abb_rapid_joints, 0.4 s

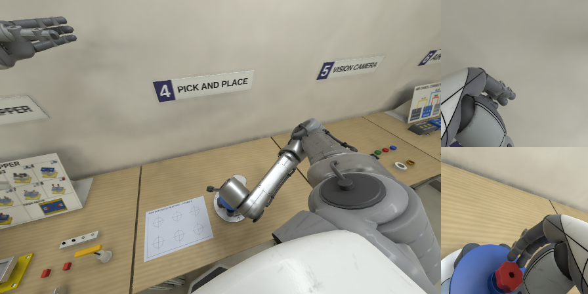R joints 47 58 -104 142 18 -110 155, 388 -263 119, 0 0 -100, 64 -77 0, 45, tips 14 20 134, 25 81 136, 7 80 135, -11 45 66. L joints 58 47 -20 109 76 -37 99, 695 77 713, -6 -99 9, -100 7 1, 104, tips 9 10 133, 25 -112 135, 7 -113 135, -11 -113 131. Torso joints 900. Camera 127 -40 761, 61 -35 -71, -49 -87 0
T_ROB_R: MoveAbsJ [47.3,57.8,-103.7,142.4,17.5,-109.5,154.5], vmax, fine, tool0;
T_ROB_R: g_MoveTo 44.7;
T_ROB_R: Set_thumb [13.5,19.7,134.0];
T_ROB_R: Set_index [25.4,81.1,135.7];
T_ROB_R: Set_middle [7.4,80.1,135.2];
T_ROB_R: Set_ring [-11.1,45.4,65.7];
T_ROB_L: MoveAbsJ [57.7,47.0,-19.8,109.2,76.2,-37.0,99.0], vmax, fine, tool0;
T_ROB_L: g_MoveTo 103.7;
T_ROB_L: Set_thumb [8.8,9.9,133.1];
T_ROB_L: Set_index [24.9,-112.5,134.8];
T_ROB_L: Set_middle [6.5,-112.5,135.3];
T_ROB_L: Set_ring [-11.4,-113.2,131.3];
Set_torso [900.2];

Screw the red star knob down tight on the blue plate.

T_ROB_R: MoveAbsJ [49.9,61.0,-110.2,142.5,8.2,-101.3,145.1], vmax, fine, tool0;
T_ROB_R: g_MoveTo 47.0;
T_ROB_R: Set_thumb [13.5,18.7,134.0];
T_ROB_R: Set_index [25.8,81.4,135.7];
T_ROB_R: Set_middle [6.4,82.0,135.2];
T_ROB_R: Set_ring [-11.0,43.7,71.4];
T_ROB_L: MoveAbsJ [57.6,47.0,-19.8,109.3,76.1,-37.0,99.1], vmax, fine, tool0;
